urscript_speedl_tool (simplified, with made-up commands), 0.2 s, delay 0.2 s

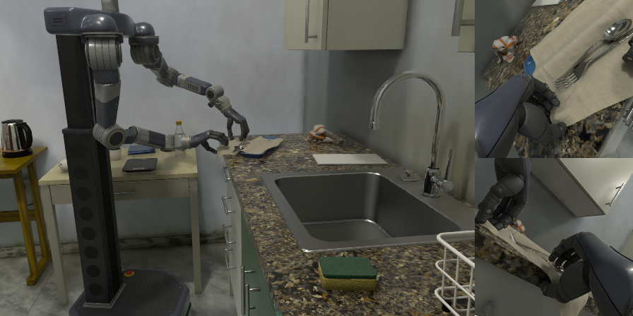R -70 418 1646, 82 57 0, 57 -82 0, 36, tips 15 21 125, 21 72 125, 4 72 125, -12 72 121, -28 74 109. L -7 409 1787, 0 100 0, -93 0 36, 29, tips 15 -23 125, 21 -67 126, 4 -68 125, -12 -68 122, -28 -71 109. Base. Camera 1334, 0 27 96, 100 1 0

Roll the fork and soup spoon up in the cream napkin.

right: speedl(in_tool([-0.056, -0.009, -0.020, 0.04, -0.26, 0.19]), a=5)
right: rq_move(199)
right: set_thumb([0.000, 0.017, 0.000])
right: set_index([0.000, -0.017, 0.000])
right: set_middle([0.000, -0.017, 0.000])
right: set_ring([0.000, -0.017, 0.000])
right: set_little([-0.001, -0.017, 0.000])
left: speedl(in_tool([0.000, -0.009, 0.000, 0.00, 0.00, 0.00]), a=5)
left: rq_move(222)
left: set_thumb([0.000, -0.013, 0.001])
left: set_index([0.000, 0.010, 0.000])
left: set_middle([0.000, 0.014, 0.000])
left: set_ring([0.000, 0.017, 0.000])
left: set_little([0.000, 0.017, 0.000])
set_base([0.000, 0.000, 0.00])
